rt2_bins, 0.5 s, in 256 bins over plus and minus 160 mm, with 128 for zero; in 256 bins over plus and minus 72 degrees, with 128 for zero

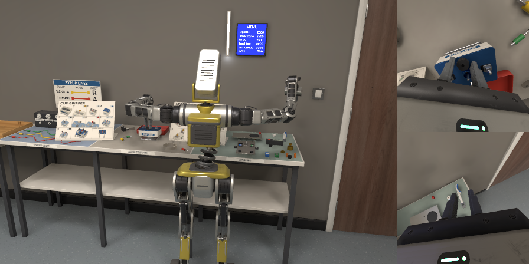R 554 -587 1184, 65 -24 -72, -34 -94 0, 24. L 490 455 963, 0 0 -100, 59 80 0, 36. Base. Camera -1668 -116 1591, 95 9 -29, 9 -100 1

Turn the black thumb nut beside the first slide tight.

0 128 128 128 128 128 128 199 128 128 128 128 128 142 255 128 128 128
